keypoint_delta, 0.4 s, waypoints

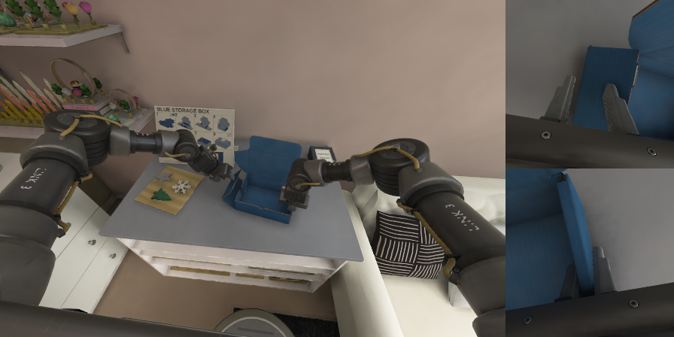R 174 672 446, 13 92 37, 95 -2 -30, 10. L -110 593 534, 32 87 38, 93 -22 -29, 36. Base. Head 6 45. Camera 695, 0 71 70, 100 0 0

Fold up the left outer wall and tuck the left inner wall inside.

R499519500509494509501494512 L583495489481522487437505500 B500500500
